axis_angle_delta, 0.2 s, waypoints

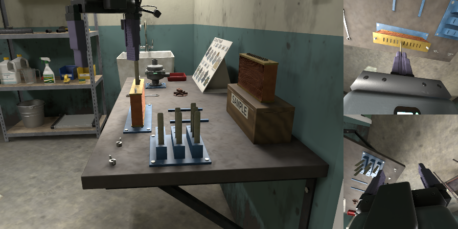R 463 2 315, 0 0 -100, 0 -100 0, 94. L 40 364 268, 0 0 -100, 77 -64 -1, 2. Base. Camera 903 -254 374, -69 64 -33, 68 73 -2

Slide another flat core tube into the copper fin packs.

right position: 0.0 0.0 0.0
left position: 0.0 0.0 -2.3; gripper: 0.4
base: 0.0 0.0 0.0
